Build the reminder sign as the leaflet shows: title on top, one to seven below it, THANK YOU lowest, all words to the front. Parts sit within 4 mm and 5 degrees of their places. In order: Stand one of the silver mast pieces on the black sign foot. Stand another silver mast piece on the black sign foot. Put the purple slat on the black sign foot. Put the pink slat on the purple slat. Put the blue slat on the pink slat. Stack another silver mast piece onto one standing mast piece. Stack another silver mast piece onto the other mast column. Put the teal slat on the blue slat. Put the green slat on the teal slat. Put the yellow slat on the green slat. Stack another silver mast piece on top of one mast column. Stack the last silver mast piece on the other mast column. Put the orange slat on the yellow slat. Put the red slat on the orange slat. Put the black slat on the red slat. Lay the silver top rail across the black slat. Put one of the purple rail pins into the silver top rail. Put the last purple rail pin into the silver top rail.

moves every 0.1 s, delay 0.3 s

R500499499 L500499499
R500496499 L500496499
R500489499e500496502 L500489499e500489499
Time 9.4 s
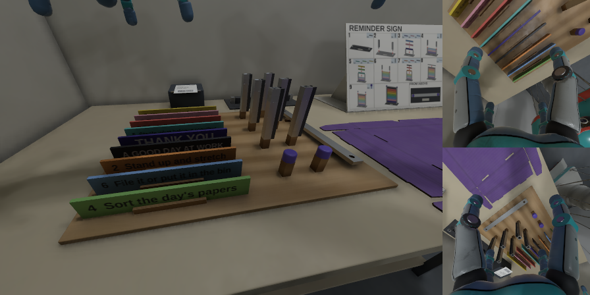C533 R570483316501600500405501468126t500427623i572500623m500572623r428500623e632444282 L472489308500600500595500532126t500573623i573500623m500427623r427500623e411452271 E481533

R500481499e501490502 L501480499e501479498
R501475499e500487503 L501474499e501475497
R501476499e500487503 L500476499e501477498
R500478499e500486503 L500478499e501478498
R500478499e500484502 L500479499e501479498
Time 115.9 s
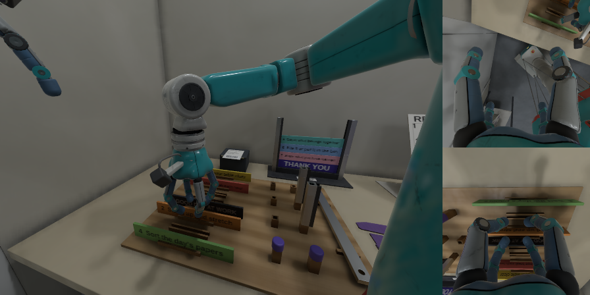C517 R483553317501600500452500588038t500474623i526500623m500526623r474500623e547485347 L438495284500600500569500572126t500573623i573500623m500427623r427500623e402456223 E454517

R500505499500499501500
hold
hold
hold
R499505499t500505500i496500500m500495500r504500500
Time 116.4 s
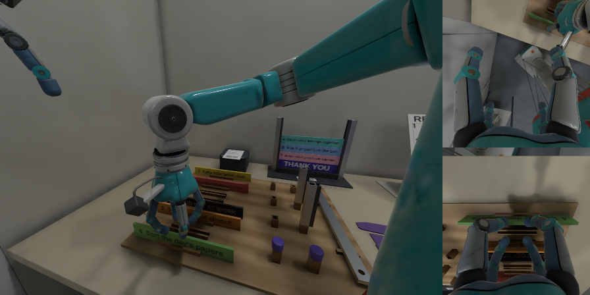C517 R478559314500600500452500588038t500474623i526500623m500526623r474500623e541490346 L438495284500600500569500572126t500573623i573500623m500427623r427500623e402456223 E454517

R497511499
R498513499t500505500i496500500
R500511499t500505500i496500500m500495500r504500500
R501508499t500505500i496500500m500495500r504500500
R500505499t500505500i496500500m500495500r504500500
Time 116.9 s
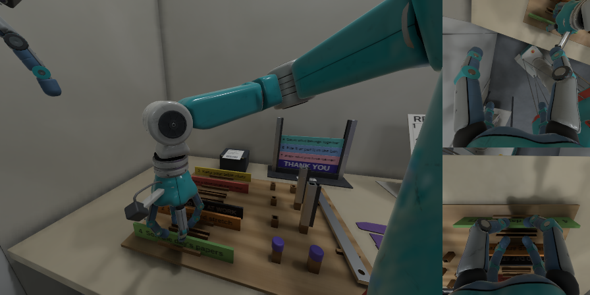C517 R478562313500600500451500587032t500478623i524500623m500523623r476500623e540492345 L438495284500600500569500572126t500573623i573500623m500427623r427500623e402456223 E454517

R500502499t500505500i495500500m500495500r504500500
Rt500505500i495500500m500495500r504500500
R501499500t500505500i495500500m500495500r504500500
Rt500505500i495500500m500495500r504500500
Rt500505500i495500500m500494500r505500500
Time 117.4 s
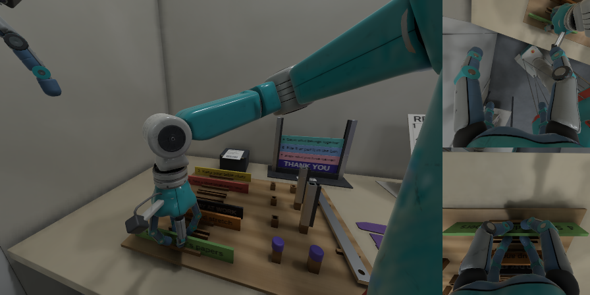C517 R477567313500600500451500587019t500485623i519500623m500517623r481500623e540494345 L438495284500600500569500572126t500573623i573500623m500427623r427500623e402456223 E454517

Rt500500499i495500500m500499499
Rt500499499i495500500m500500499r505500500
Ri495500500r500500499
Rt500507497i494500496m500490496r506500496
Rt500513494i487500491m500483491r513500492
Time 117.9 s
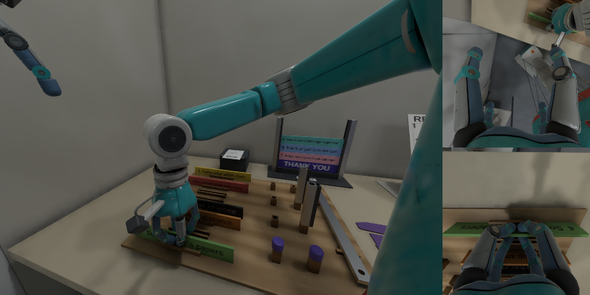C517 R477567313500600500451500587010t500489624i512500624m500513624r487500623e540495345 L438495284500600500569500572126t500573623i573500623m500427623r427500623e402456223 E454517

Rt500516492i481500487m500478487r520500488
Rm500479488
R500497499t500513493i483500489r518500490
R500490500r517500490
R501483500e501488503
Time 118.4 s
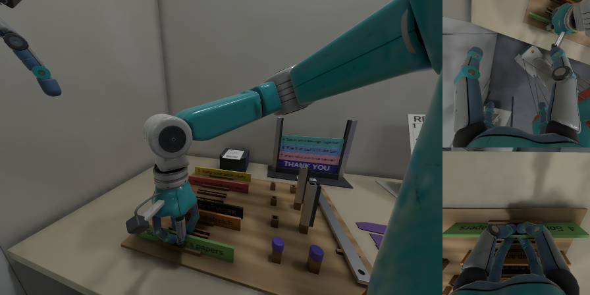C517 R477567313500600500451500587006t500491623i509500622m500511623r489500622e540495345 L438495284500600500569500572126t500573623i573500623m500427623r427500623e402456223 E454517

R502478500
R504475501
R512471509
R523468517
R535469526
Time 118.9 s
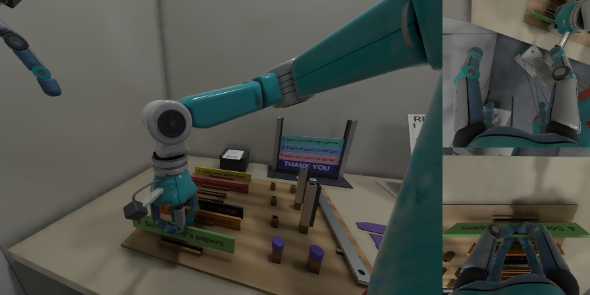C517 R478560314500600500451500587006t500491623i509500622m500510623r489500622e540491346 L437495284500600500569500572126t500573623i573500623m500427623r427500623e402456223 E454517

R544471531
R547473534
R547473535
R547473535501500500500
R547473534
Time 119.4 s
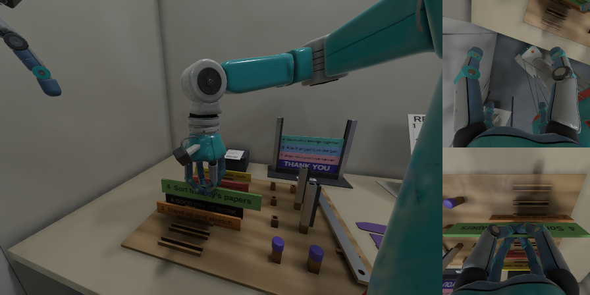C517 R494544326499600500451499587006t500491623i509500622m500510623r489500622e559478348 L438495284500600500569500572126t500573623i573500623m500427623r427500623e402456223 E454517

R547473534500500500500
R547474535
R547476535
R547477536501500500500
R548477536
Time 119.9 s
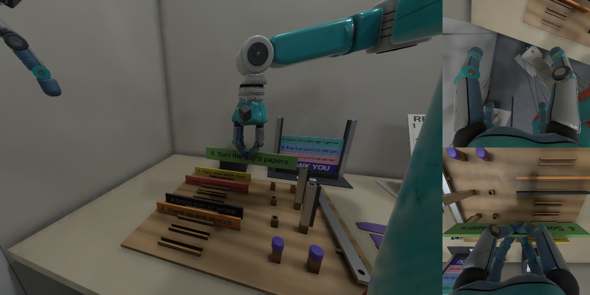C517 R520530345499600501452498587006t500491623i509500622m500510623r489500622e588463340 L437495284500600500569500572126t500573623i573500623m500427623r427500623e402456223 E454517

R548477536500501501500
R548477536
R548478536501500500500
R548478536
R548478536501500500500
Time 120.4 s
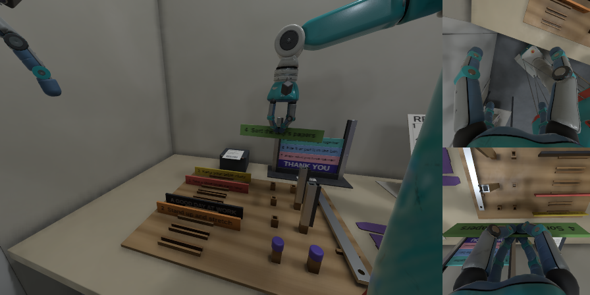C517 R546518365498600502453497588006t500491623i509500622m500510623r489500622e605452325 L438495284500600500569500572126t500573623i573500623m500427623r427500623e402456223 E454517

R548478536
R548478537501500500500
R546478536
R543481533501500500500
R532493524
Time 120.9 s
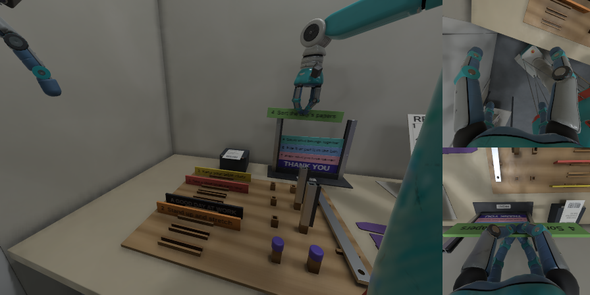C517 R572507385498600503453496588006t500491623i509500622m500510623r489500622e608448320 L438495284500600500569500572126t500573623i573500623m500427623r427500623e402456223 E454517

R520506514
R510511506
R503510501
hold
hold
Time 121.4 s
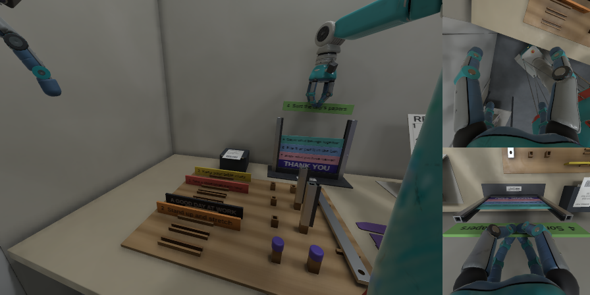C517 R589503398498600504453496588006t500491623i509500622m500510623r489500622e605452325 L437495284500600500569500572126t500573623i573500623m500427623r427500623e402456223 E454517

hold
R499503499500501500500
R498507499499502500500
R498505499
hold
hold
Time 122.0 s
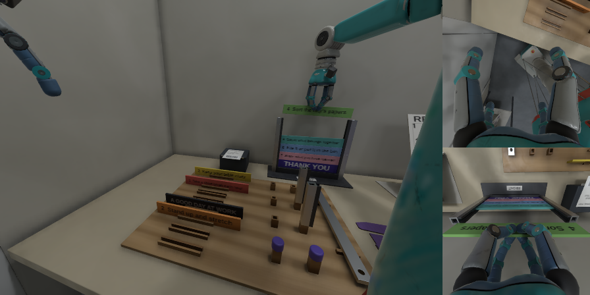C517 R589506398498600504453496588006t500491623i509500622m500510623r489500622e605452325 L437495284500600500569500572126t500573623i573500623m500427623r427500623e402456223 E454517

hold
R501497499499500500500
R500495499
hold
hold
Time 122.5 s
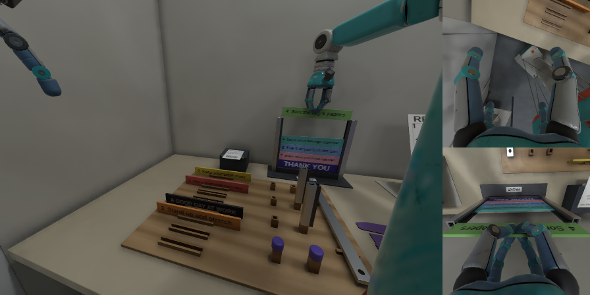C517 R589508398498600503454497589006t500491623i509500622m500510623r489500622e605453326 L438495284500600500569500572126t500573623i573500623m500427623r427500623e402456223 E454517

hold
R500497500
R500495500
hold
hold
hold
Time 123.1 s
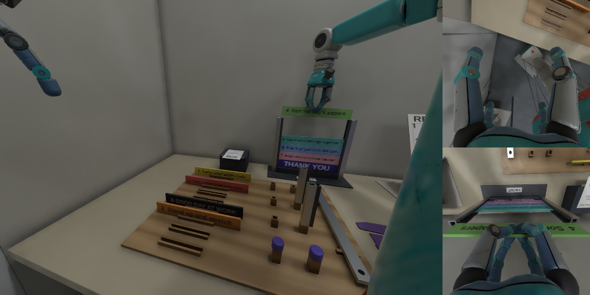C517 R588507398498600502454497589006t500491623i509500622m500510623r489500622e604453326 L438495284500600500569500572126t500573623i573500623m500427623r427500623e402456223 E454517

R501502499
R502505499501501499500
R502506499
R502505499500500499500
R502505499499500498500
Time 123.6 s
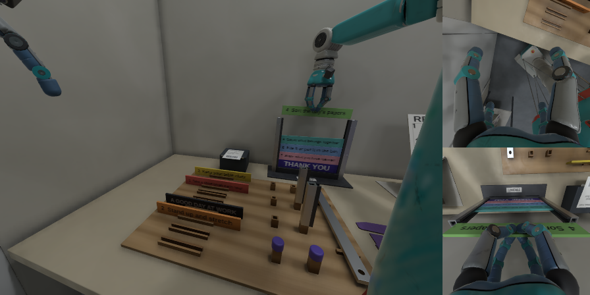C517 R588507398498600502454497589006t500491623i509500622m500510623r489500622e604453326 L438495284500600500569500572126t500573623i573500623m500427623r427500623e402456223 E454517

R501505500499500498500
R500503500
hold
hold
hold
